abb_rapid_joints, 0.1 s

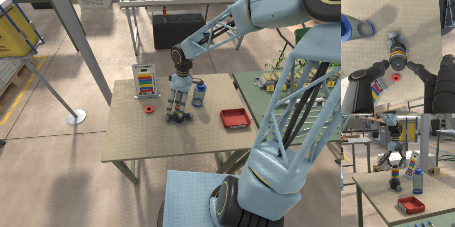R joints 16 25 45 120 -24 46 -123, 562 194 195, -1 0 -100, -97 23 1, 45, tips 0 -35 176, 30 117 164, 0 34 178, -30 118 163. Torso joints 487. Camera 12 208 828, 58 4 -82, 7 -100 0
MoveAbsJ [16.5,24.6,45.1,119.5,-24.3,45.6,-123.0], vmax, fine, tool0;
g_MoveTo 45.5;
Set_thumb [0.0,-35.3,175.9];
Set_index [30.3,116.7,163.9];
Set_middle [0.0,33.5,178.2];
Set_ring [-30.3,118.1,162.5];
Set_torso [487.1];

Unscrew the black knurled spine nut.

MoveAbsJ [11.8,22.7,39.2,119.8,-20.7,44.0,-102.7], vmax, fine, tool0;
g_MoveTo 44.5;
Set_thumb [0.0,-36.0,175.8];
Set_index [30.3,121.7,159.7];
Set_middle [0.0,32.3,177.9];
Set_ring [-30.3,124.1,157.5];
